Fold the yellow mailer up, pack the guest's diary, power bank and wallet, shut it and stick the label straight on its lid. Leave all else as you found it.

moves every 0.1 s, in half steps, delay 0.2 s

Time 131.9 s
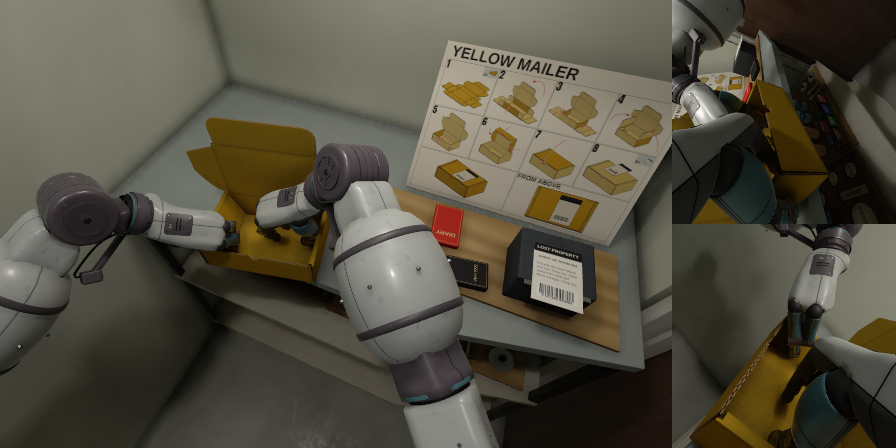C554 R473643346501598518401498516023t521528653i522588655m509555593e535613234 L440640346502583556401496509013t522465652i523417654m509446585e347619235

L499502504t501491498i502510498m500500496
L499500504t501491498i501508498m500500496
L499500504t500491498m500500496
Lt500491498i501508498
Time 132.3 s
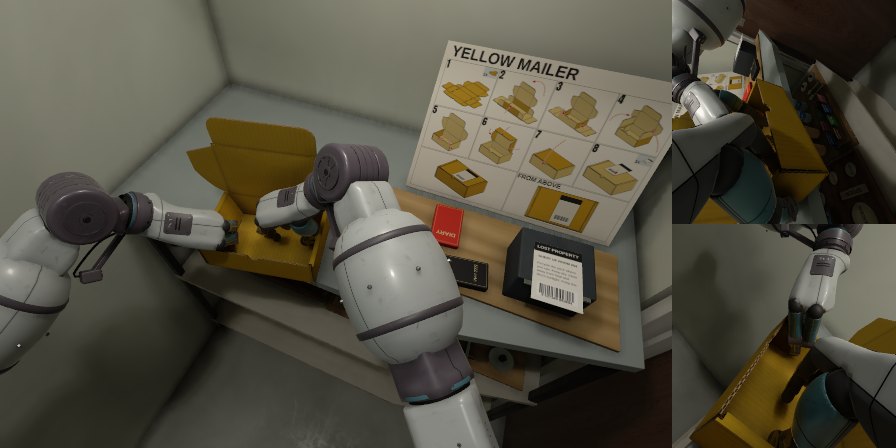C554 R473643346501598518401498516023t521528653i522588655m509555593e535613234 L439640346502583556401496509007t522462652i524422654m509446586e347619236

L499502504t500491498m500500496
L500502506t500490498i501509498m500499497
L498502507t500487497i501512497
Lt501485496i502515496
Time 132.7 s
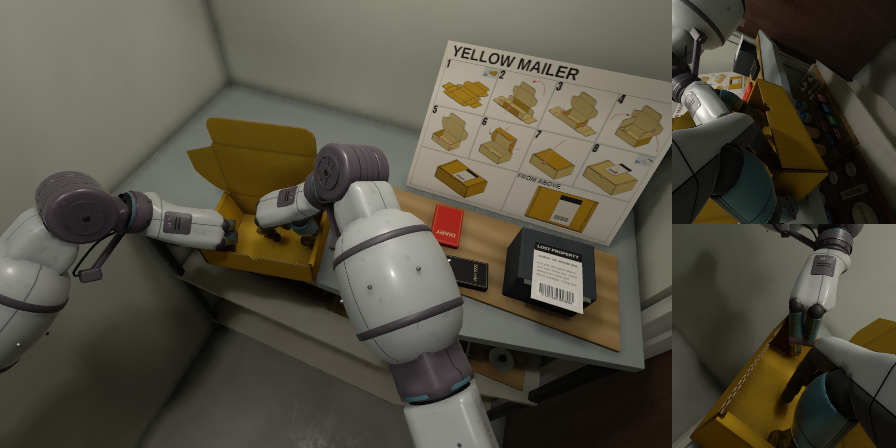C554 R473643346501598518401498516023t521528653i522588655m509555593e535613234 L439640347502583556401496509007t522461652i524422654m509446581e347619236

Lt501483494i503518494m500499499
L499500504t501481493i503520493
Rt506496501 Lt502479492i504522492
hold
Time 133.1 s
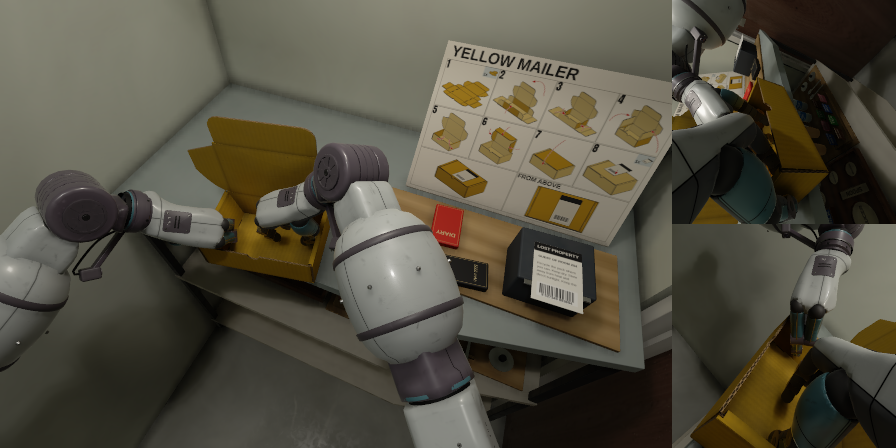C554 R473643346501598518401498516023t521528653i522588655m509555593e535613234 L439640347503583556401497510006t522460652i524422654m509444579e347619236

L501502502t501481494i503519494
Lt500489497i501510497m500500499
Lt499489497i501509497
Lt500487496i502510497
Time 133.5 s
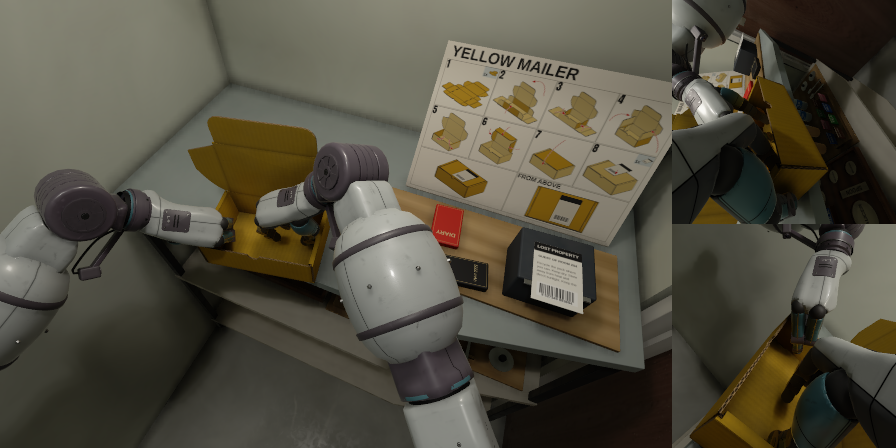C554 R473643346501598518401498516023t521527653i522588655m509555593e535613234 L438640348502583556400496509000t523456651i525428653m509444579e347619236

Lt500484495i502513496
Lt500482494i502515495m500500501
Rt506497502 Lt500491497i501507497
L504500499499502496500t500501500i500499500m500499500
Lm500500499
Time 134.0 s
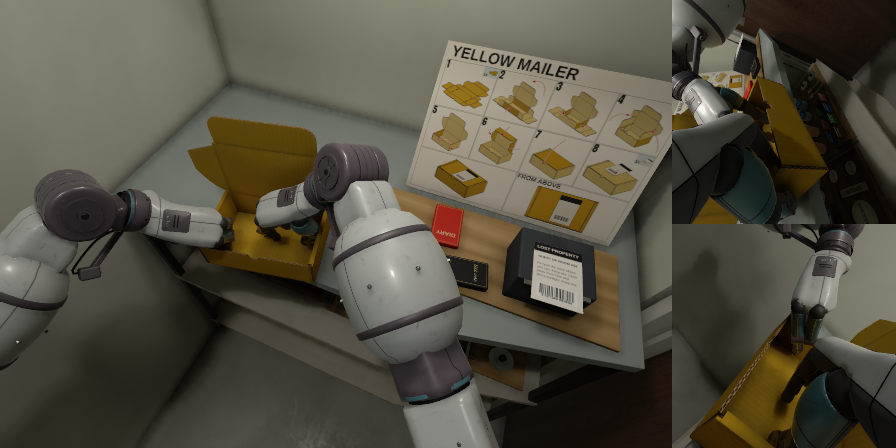C554 R473643346501598518401498516023t521527653i522588655m509555593e535613234 L438640348502583556400496509000t523456652i524429653m509444578e347619236

L503502501498502494500
L503504501499502498500
Rt506497500 L504506499500502500500i500499500
L508506498501502504500t500502499i500495500
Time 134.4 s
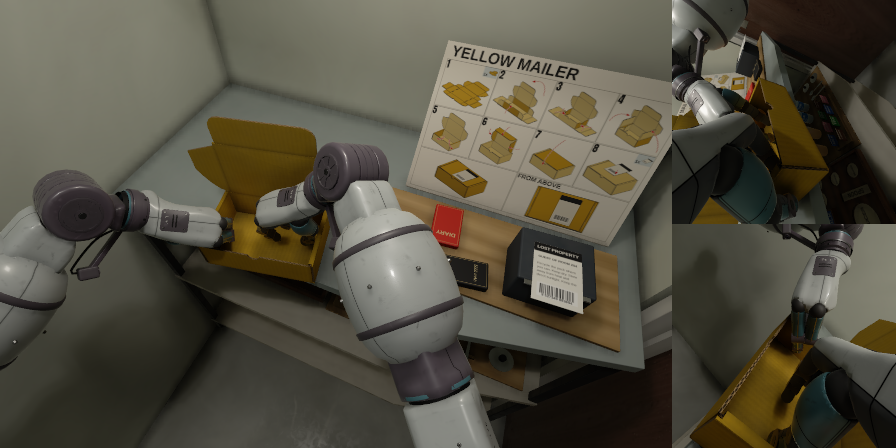C554 R474642346501598518401498516023t521528654i522588655m509555593e535613234 L439640347505583556401499510003t523459652i525428653m509444578e347619236

L508506500499500504500t500503499
L508504500499500504500i500497500
L504502501
Rt505496501
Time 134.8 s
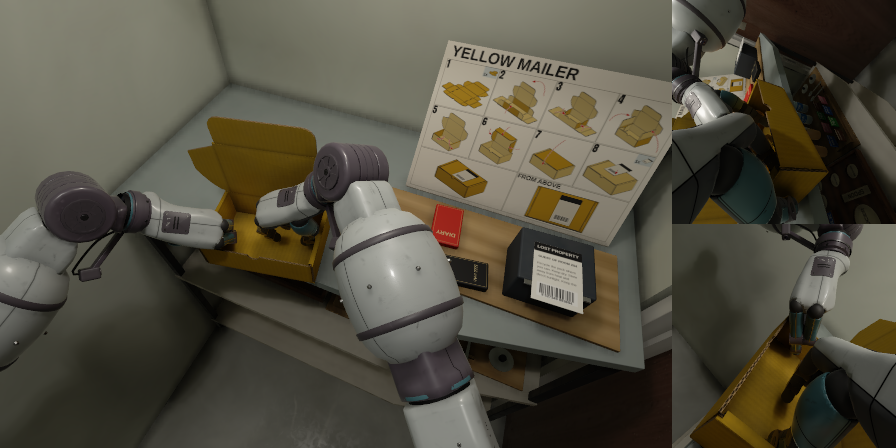C554 R474643346501598518401498516023t521528653i522588655m509555593e535613234 L439640347504583556401497511008t522462652i525424653m509444577e347619236

L501500502t502498500
Lt499503502i498493502m500502516
L501498504t499499501i499497501m500502515
L499500504t500492499i500504499m500501509
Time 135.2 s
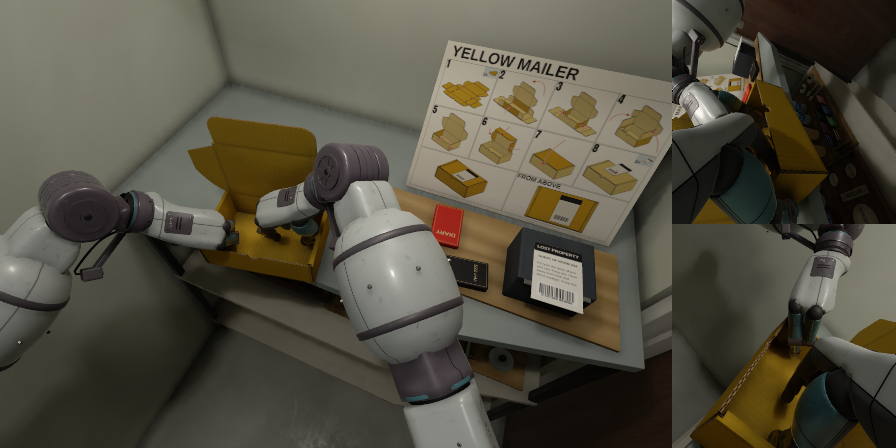C554 R474643346501598518401498516023t521528653i522588655m509555593e535613234 L440640347503583556401496511010t523464652i524423653m509444578e347619236

Lt501481495i502517495m500499498
L497502505i502515496m500500496
Lt502479493i503514495m500500496
L499502504t501484495i500504499m500500496
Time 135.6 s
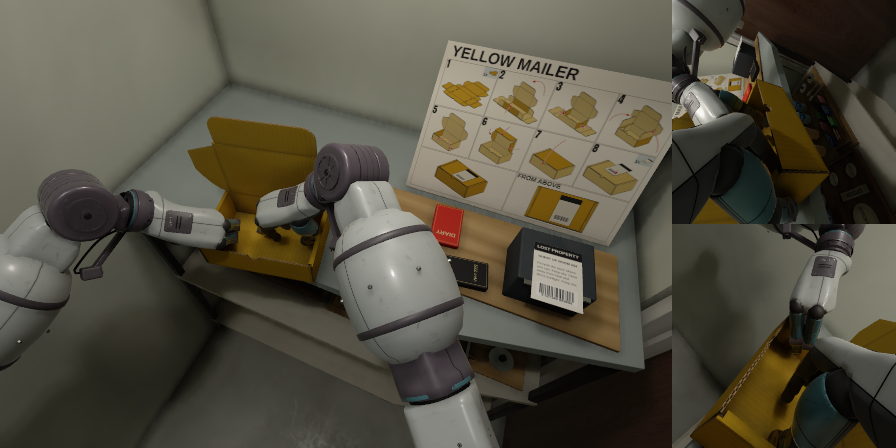C554 R474643346501598518401498516023t521528653i522588655m509555593e535613234 L439640347503583556401496511004t522462652i525430651m509444589e347619237

L499502504t501479493i501507497
L499500504m500500496
Lt501477493i502511496
L500502506t501478493m500500497
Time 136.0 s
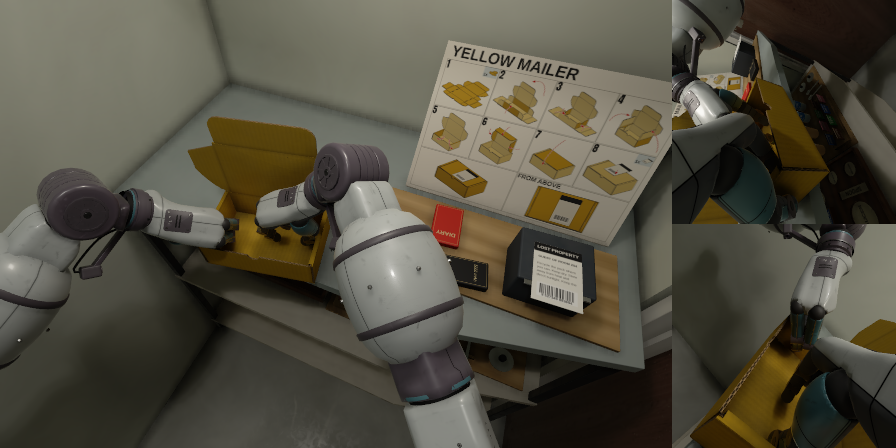C554 R473643346501598518401498516023t521528653i522588655m509555593e535613234 L439640347502583556401496511001t523459652i525434650m509443585e347618237

Li502512496m500500497
L499502504
Lm500501498
Lm500501498
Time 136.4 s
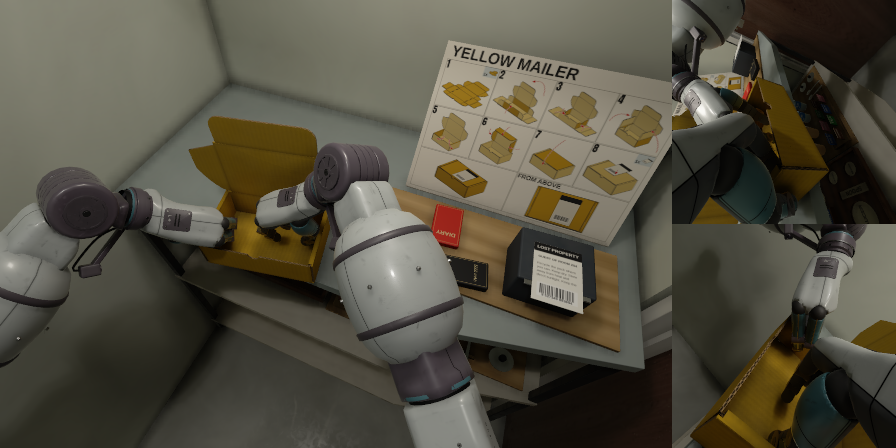C554 R474643346501598518401498516023t521528653i522588655m509555593e535613234 L439640348503583556401496511000t523458652i525434651m509442582e347618237

Lt501478493i502515494
Lm500501498
hold
Rt506497501
hold
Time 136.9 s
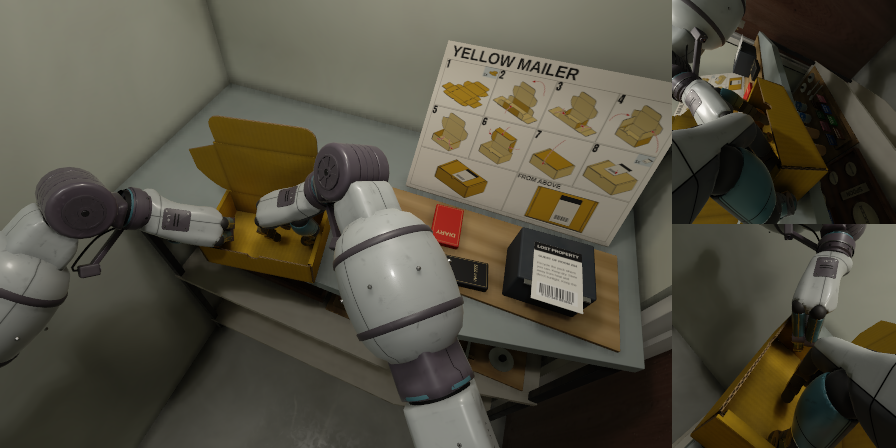C554 R474643346501598518401498516023t521528653i522588655m509555593e535613234 L439640348503583556401497511000t522457652i525433652m509443580e347618237

hold
L499502504t501489497i502508497
L497502505499500498500t500501500i500501500
L495504506499502496500i500499500
L493504504
L491504505501502497500
L493506504501500497500
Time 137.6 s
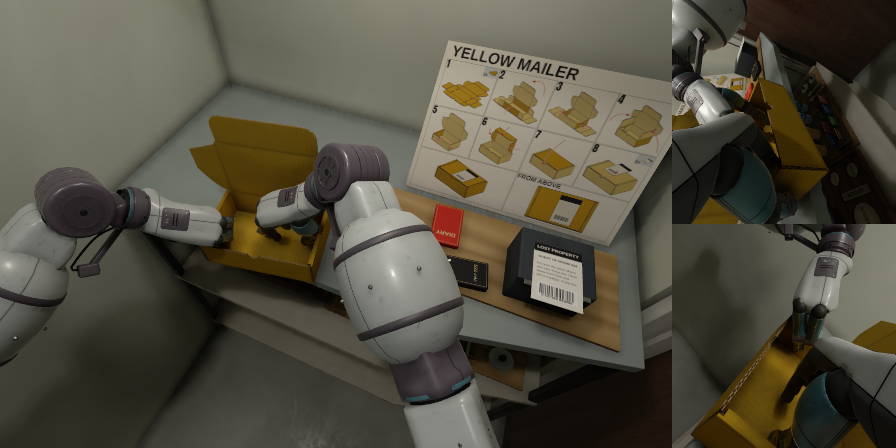C554 R474643346501598518401498516023t521528653i522588655m509555593e535613234 L438640348505583556401498512000t522458653i525432652m509444579e346618237

L495510504499500498500i500503499
L495516504i500504499
L495520504i501505499
L495524504i501505499
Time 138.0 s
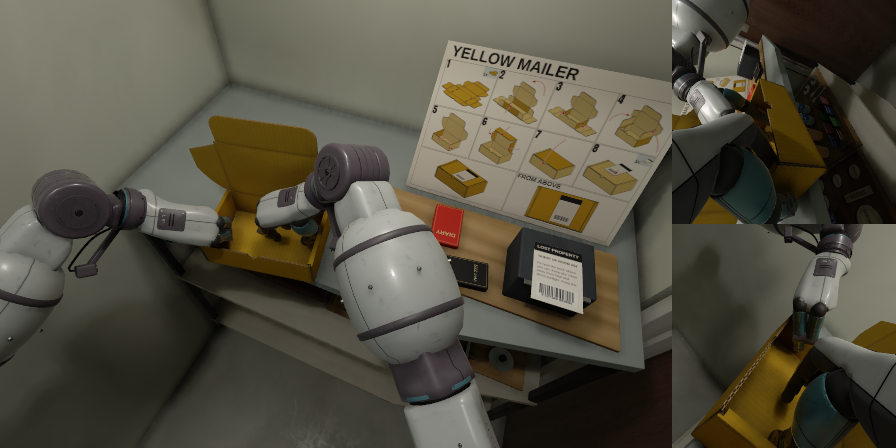C554 R474643346501598518401498516023t521528653i522588655m509555593e535613234 L438640348507583556401500512001t522458652i525429652m509444579e346618236

L495524504i501506498
R502512499 Lt499500501i498494502m500503516
R502482499 L495518504t499497501i498492502
R503446501t507496501 L497512503
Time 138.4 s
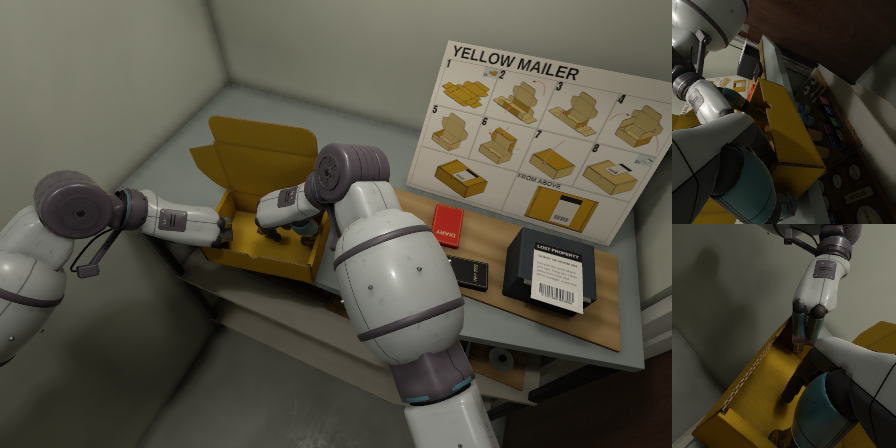C554 R474643346501598518401498516023t520528653i522588655m509555593e535613234 L438641348507583556401500512001t522458652i525430653m509443577e346618236

R501414504 L502512506t500495500m500499511
R500406500t497501500 L507512508t500494500
R497416484t495503499 L509508508i500499500
R495426472e507492502 L511506507t500495498i500504499
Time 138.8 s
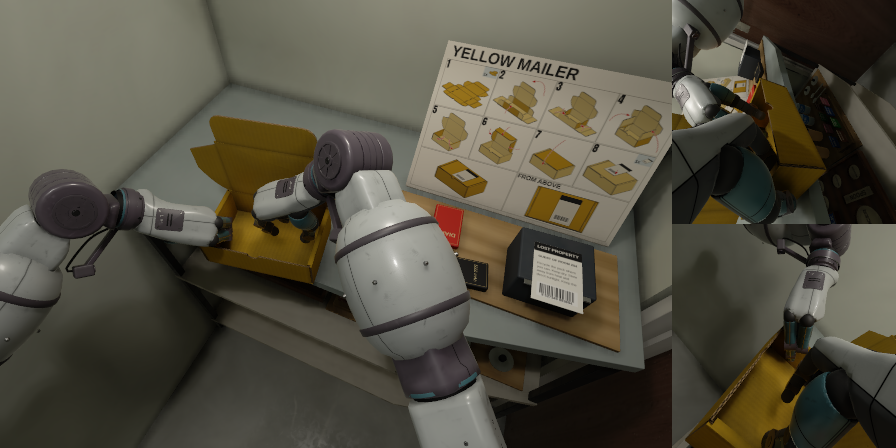C554 R473633346500598518401497516026t527525654i522588655m509555593e537612236 L437639348507583556401500512000t521455653i523423655m509448586e345618236

R495454476 L518506524500494500500t501487494i502514496m500499501e531506511
R496482489 L526508544500486500500t503479490i504522492m500500497
L532510557498482501500t503478491i504522492
R501504504 L530508558499482503500t502483494i502515495
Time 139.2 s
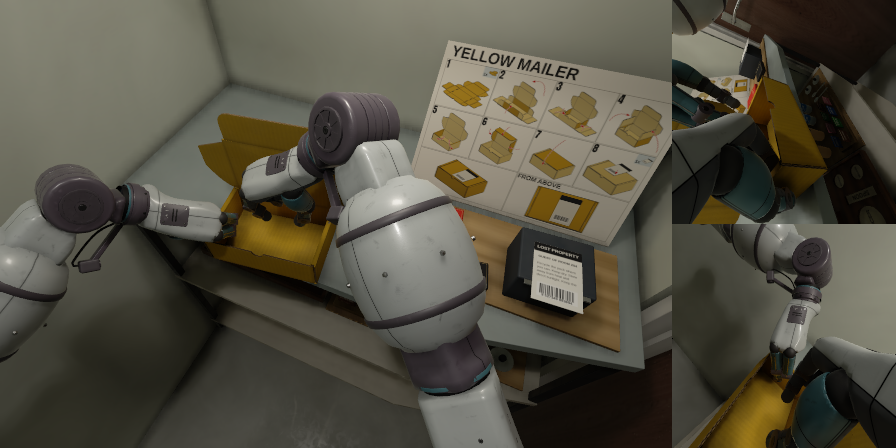C554 R473618341500598518401496516023t522528653i522588655m509555593e539610237 L439639351506583556401500511000t522451653i524425654m509446590e348618238

L520506538501488502500t501495499i501505499m500500501
Lt500501500i500499500m500500503
Lt500501500i500499500
Lt500501500i499499500
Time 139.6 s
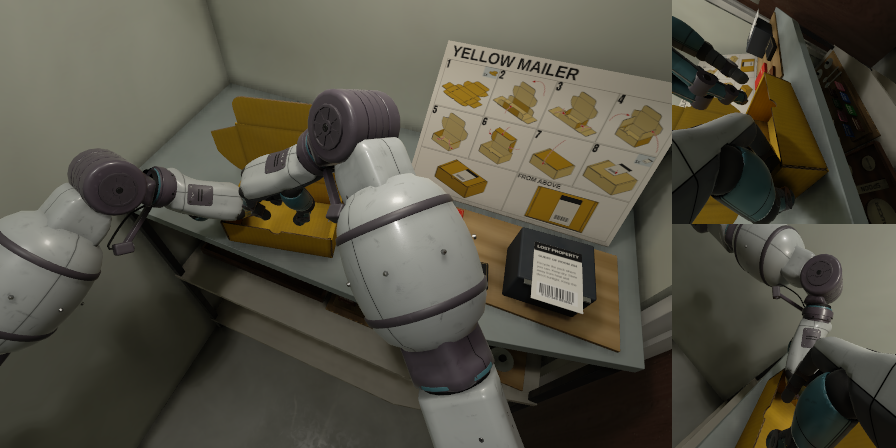C554 R473618342499598518401496516023t522528653i522588655m509555593e539609238 L445639361500583556400500500000t521451652i524426654m509446587e358618244

L497508499t500501500i499499500
Lt500503500i499497500
Lt500504500i499496500m500499500
hold
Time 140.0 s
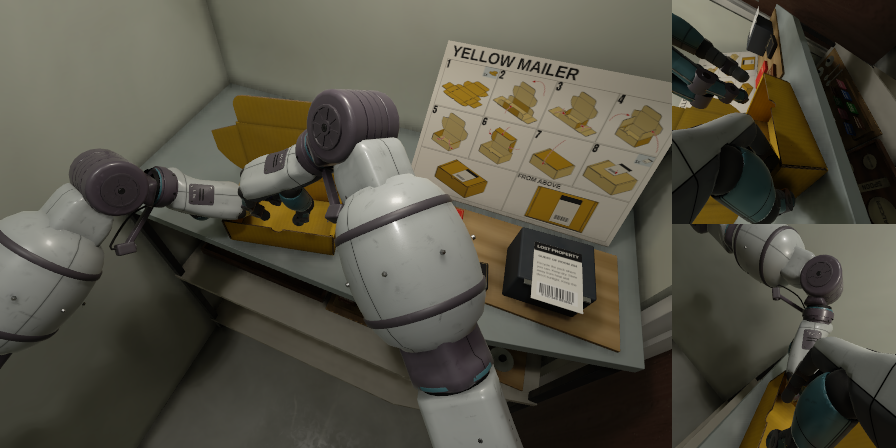C554 R473618341499598518401496516023t522528653i522588655m509555593e539609238 L445639361500583556400500500000t521453652i524423654m509447589e358618244

Li500499500m500499501
Li500501500
Li500503500
hold
Li500503500m500500502
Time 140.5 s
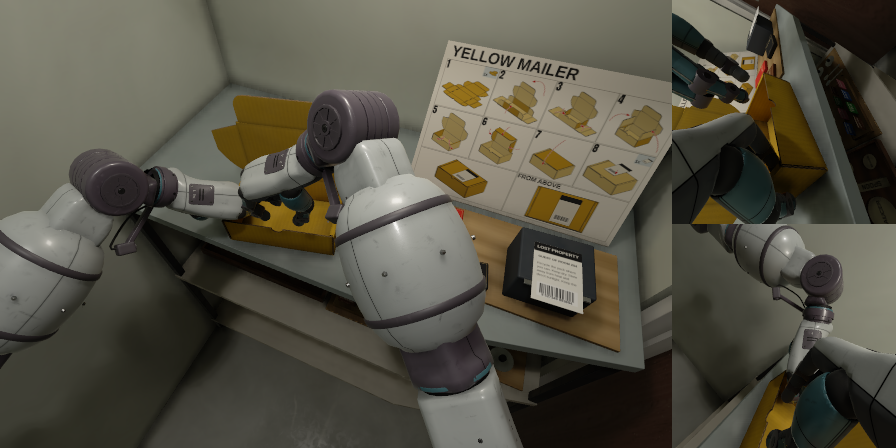C554 R473618341499598518401496516023t522528653i522588655m509555593e539609238 L445639361500583556400500500003t521456652i523420654m509446588e358618244

hold
hold
Li500501499m500500502
hold
Li500501499
hold
Li500502500
Lm499500502
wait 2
R544502501506500498500t499496500i499504500 L498504501500502500500t500503500i500500499m500500503
R589502502511502496500t499493500i499507500 L499502503500506500500t500511500i499494500m500500505
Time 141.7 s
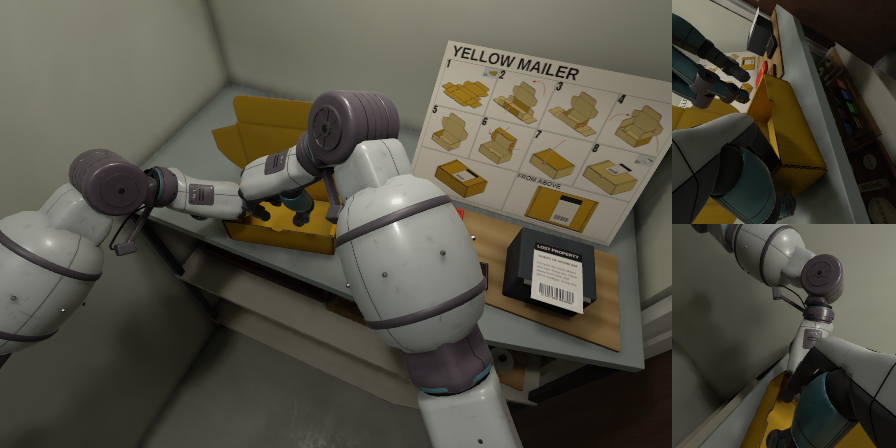C554 R473618341499598517401496516023t522528653i522588655m509555593e539610237 L445639361500583556400500500001t521456652i524423654m508446589e358618244

R620502502516502497500t499490500i499510500 L499500504500508500500t500512501i499492501m500499506
R618504503514502498500t500499500i500500499 L501498504500510500500i499491501m500499506
R616504508511504496500t500499500i500500499 L499498504498510501500i499496501
R611502514510504497500t501497500i500502500 L497498505499508503500
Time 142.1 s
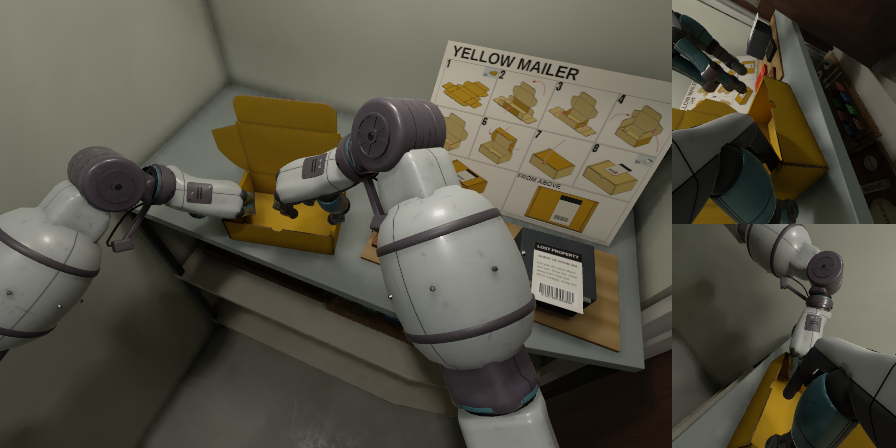C554 R490618342501597525401497517034t521520653i521596655m509555593e547609232 L445638361502583556400500504014t521466653i523417654m508446593e357618245

R610504518506506498500t500492500i499508500e538486480
R612504524502508499500t500490500i500511500e532482490 L500500500500502500500m500500499
R611502528500508500500t500491500i500509500e529478499 Lm500500498
R614502529499508498500
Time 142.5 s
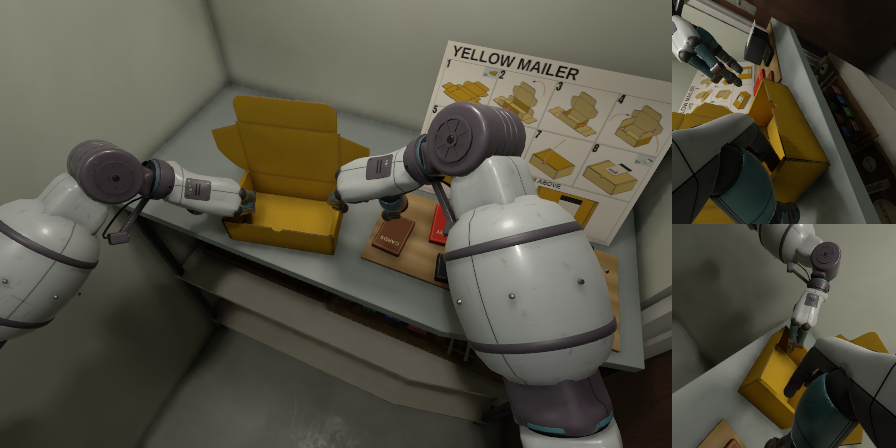C554 R512619345503595531402497520040t521517653i521599654m509555593e557607226 L445638362504583556400499508018t521468653i522415655m508446596e356616247

R609504529499508498500 Lt501501500m500500498
R611502528501510497500t500499500
R609500529502510499500
R603502527500508500500
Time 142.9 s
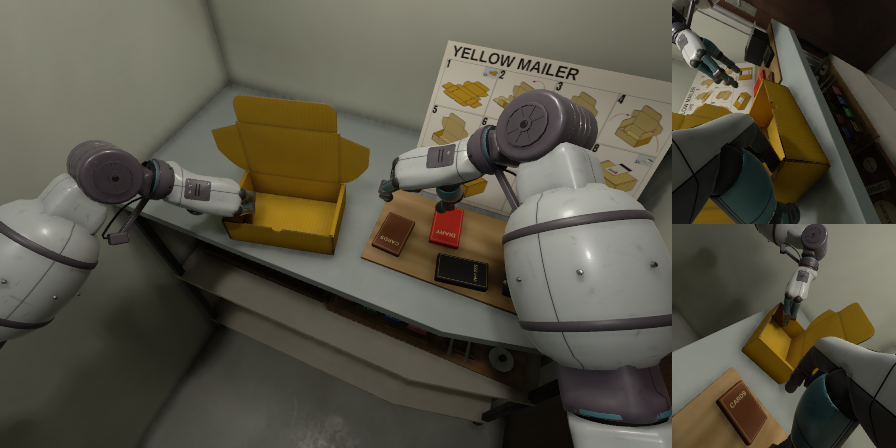C554 R535619351505595530403497525050t521510653i521606655m509555593e563602227 L445638362505583556400500509018t521469653i522415655m508445594e356616247

R569500518499506498500
L500502500
R500502500
hold
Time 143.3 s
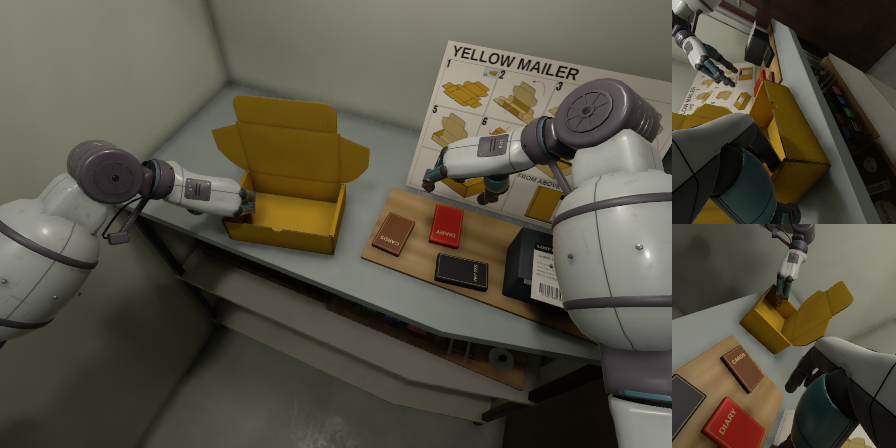C554 R552619356506595530405497530051t521509653i521606655m509555593e568596229 L445638362505583556400500509019t522470653i522415655m508446593e356616247

hold
hold
hold
R500502500
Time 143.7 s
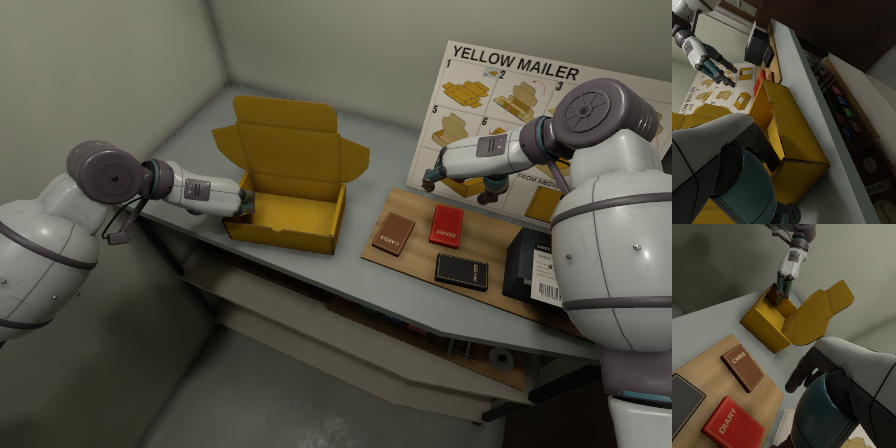C554 R552619356507595530405498530051t521509653i521606655m509555593e568596229 L445638362505583556400500509019t522470653i522415655m508446593e356616247

hold
R499502498
hold
hold
hold
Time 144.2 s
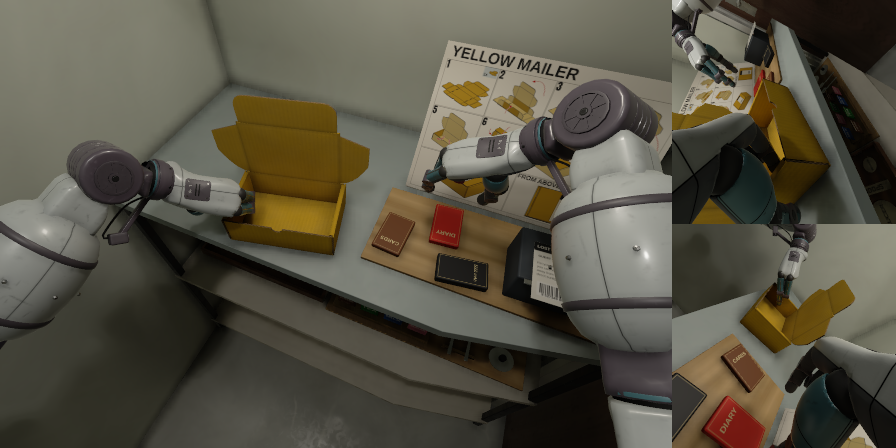C554 R552619355507595530405498530051t521509653i521606655m509555593e568596229 L445638362505583556400500509019t522470653i522415655m508446593e356616247

R502538499
R503576497500502500500
R505598494
R505584496500502500500
R504566499
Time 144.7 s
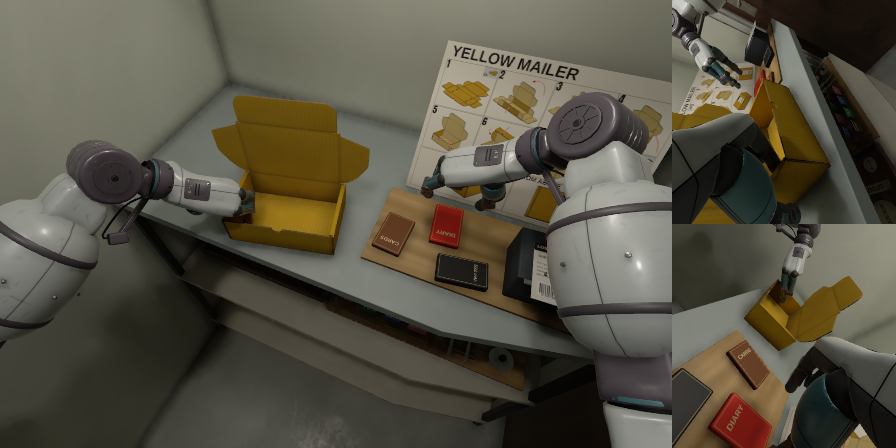C554 R552626355507595530405498530051t521509653i521606655m509555593e567598227 L445638362505583556400500509019t522470653i522415655m508446593e356616247

R499558498
R499534498
hold
hold
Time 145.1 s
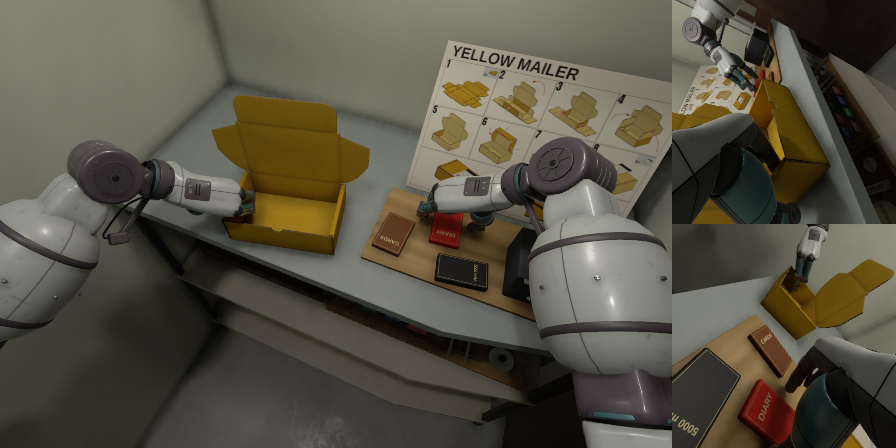C554 R553641355507595530405498531051t521509653i521606655m509555593e564602225 L445638362505583556400500509019t522470653i522415655m508446593e356616247

R501506502501500502500
R501506502t502500500
Rt502503500i500498500
Rt501506500i500494500
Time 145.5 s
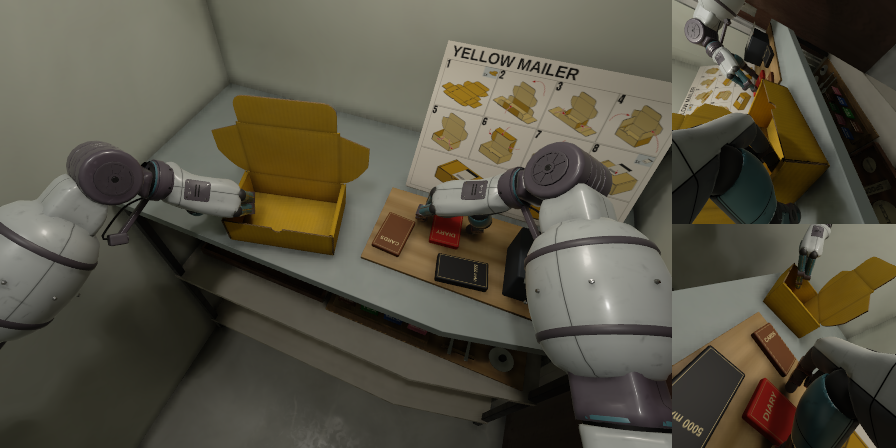C554 R553641355508595530405498532051t520509653i521606655m509555593e564602224 L445638362505583556400500509019t522470653i522415655m508446593e356616247

Rt501509500i500491500
Rt501512500i500490500
Rt501513500i500489500
Rt502513500i501489500
Rt502512500i501490500
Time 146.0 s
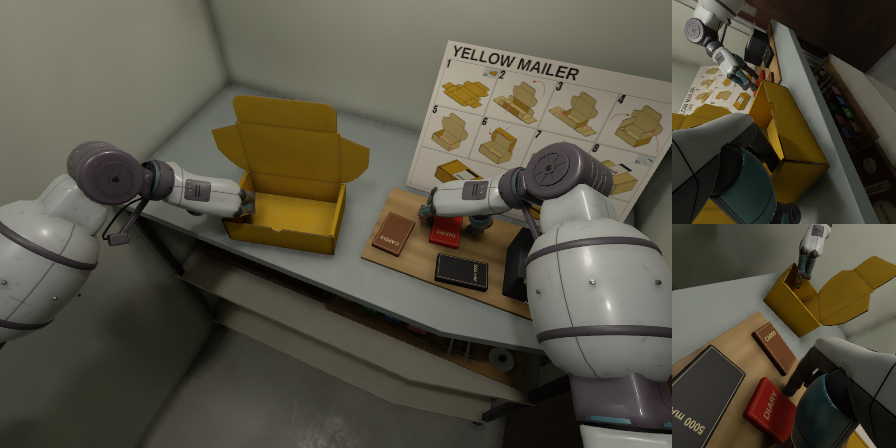C554 R553641354509595530405499532045t520511653i521598655m509555593e564602224 L445638362505583556400500509019t522470653i522415655m508446593e356616247

Rt502501500i500499500
Rt503506500i501495499m500499498
Rt503512499i502489498m500499496
Rt503517498i502484497
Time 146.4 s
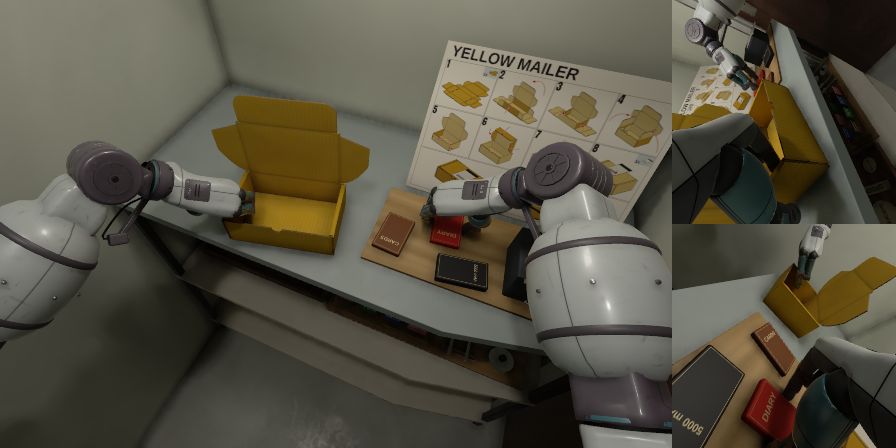C554 R553641355508595530405498532036t519517653i522592655m509555593e564602224 L445638362505583556400500509019t522470653i522415655m508446593e356616247

Rm500500496
Rt503519498i502484497m500500496
Rm500500496
Rm500500496
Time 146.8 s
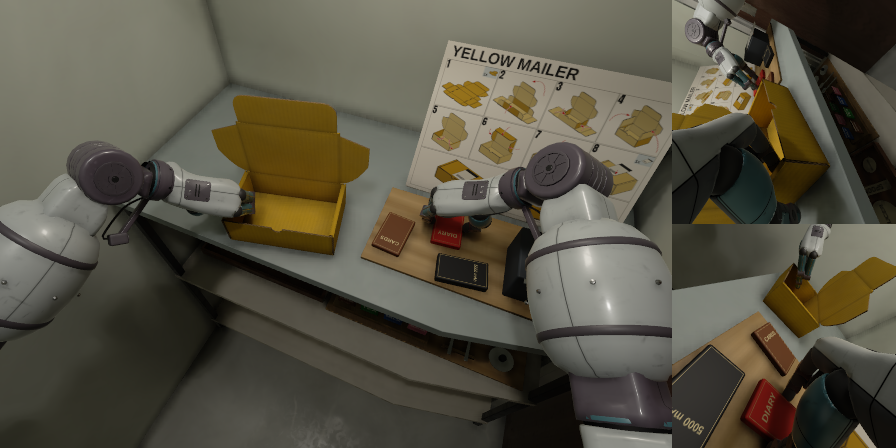C554 R553641355508595530405498532034t519517653i522590654m509554588e564602224 L445638362505583556400500509019t522470653i522415655m508446593e356616247

Rm500500496
R498484501 L501476502t500502500i500497500
R499442503m500500496 L501432502t500503500
R497404503 L491400499497498497500t500502500
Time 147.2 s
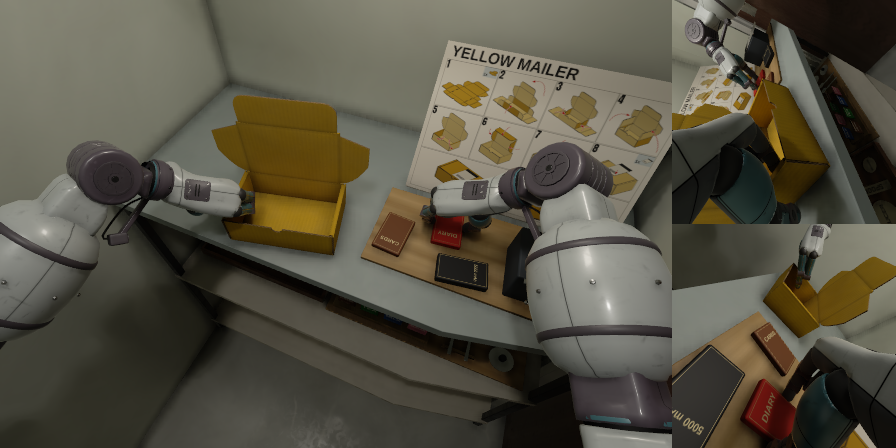C554 R553641355508595530405498532034t519517653i522590654m509554583e564602224 L445638362505583556400500509019t522470653i522415655m508446593e356616247

R493392498 L478402490491490492500t500504500i499496500e491480518
R472420490498498501500m500501498 L461424483481484487500t500507500i499493500e486492502
R448444487498496501500 L452436479476478482500t500510500i499490500
R424466484500494500500 L443438484475476481500
